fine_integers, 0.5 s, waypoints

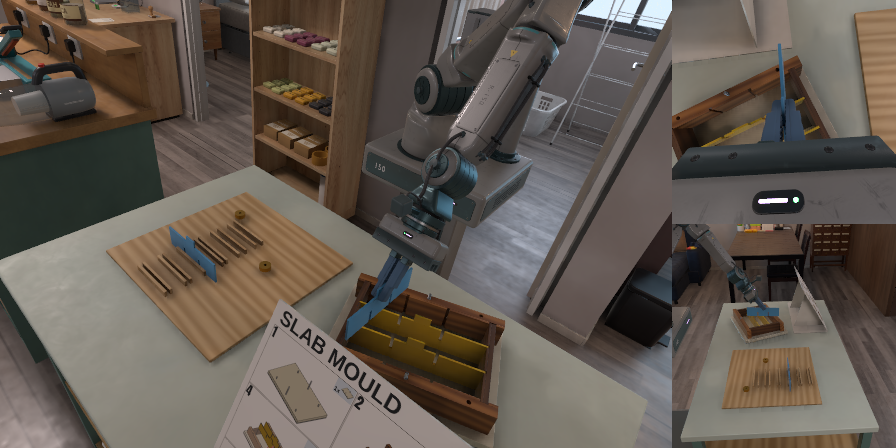R 552 225 955, 58 -1 -82, -2 -100 0, 3. Base. Camera 1005 471 1454, -63 -50 -59, -67 74 9
55220,22509,95514,29848,-232,9509,335,0,0,0

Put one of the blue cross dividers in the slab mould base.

50223,32563,94165,30508,5432,9554,37,3,3,-3
